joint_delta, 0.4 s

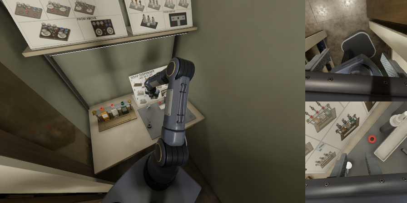R joints 36 32 7 94 -55 38 72, 465 -514 127, 15 -31 -94, -90 -44 0, 39. L joints 6 -33 -12 112 -26 94 35, 169 385 390, 0 0 -100, 82 -57 0, 110. Torso joints 587. Base. Head -45 48. Camera 26 -57 778, 47 -47 -75, -71 -70 0

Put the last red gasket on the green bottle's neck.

R571536463501419383488500 L500500499501500499500500 B500500500
